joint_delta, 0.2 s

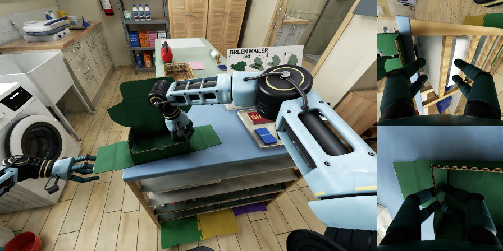R joints 104 14 -112 78 -83 92 148, 517 -109 915, 1 -33 -94, -4 94 -33, 0, tips 18 -1 128, 19 12 128, -19 6 126, -19 -7 128. L joints 61 56 -84 60 -30 75 71, 508 267 824, 2 -88 -47, -2 47 -88, 52, tips 18 34 131, 19 -34 131, -19 -34 131, -19 34 131. Torso joints 650. Base. Camera 133 -19 1354, 70 -18 -69, -25 -97 0

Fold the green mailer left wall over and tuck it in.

R498497497498497500501500t500521485i500475488m500475483r500531476 L500500500501500500501501t500501500i500499500m500500500r500500500 B500500500
